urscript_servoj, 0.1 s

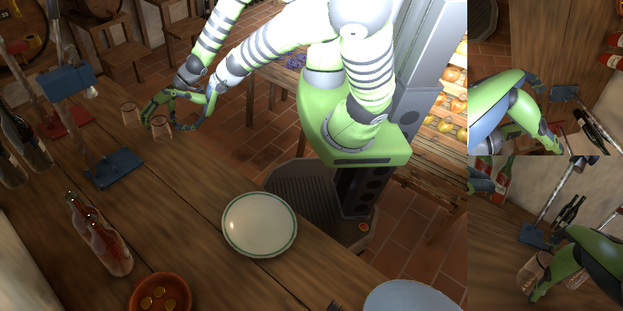R joints -42 55 -29 103 -25 -26 22, 707 72 63, 29 18 -94, 80 50 34, 89, tips 15 -15 145, 23 89 144, 6 89 144. L joints 19 21 38 133 72 -40 96, 626 184 220, 98 -5 -18, 17 -12 98, 113, tips 15 23 143, 23 -105 144, 6 -105 144. Torso joints 455. Camera 456 921 810, -1 -67 -74, -100 3 -1
servoj([-0.7311, 0.9670, -0.5124, 1.7971, -0.4447, -0.4552, 0.3889]) # right
rq_move(63) # right
set_thumb([0.015, -0.015, 0.145]) # right
set_index([0.023, 0.089, 0.144]) # right
set_middle([0.006, 0.089, 0.144]) # right
servoj([0.3269, 0.3601, 0.6699, 2.3214, 1.2503, -0.7042, 1.6751]) # left
rq_move(10) # left
set_thumb([0.015, 0.023, 0.143]) # left
set_index([0.023, -0.105, 0.144]) # left
set_middle([0.006, -0.105, 0.144]) # left
set_torso([0.455])

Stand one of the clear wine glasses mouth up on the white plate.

servoj([-0.7310, 0.9739, -0.5143, 1.7978, -0.4390, -0.4628, 0.3857]) # right
rq_move(73) # right
set_thumb([0.015, -0.014, 0.146]) # right
set_index([0.023, 0.084, 0.144]) # right
set_middle([0.006, 0.084, 0.144]) # right
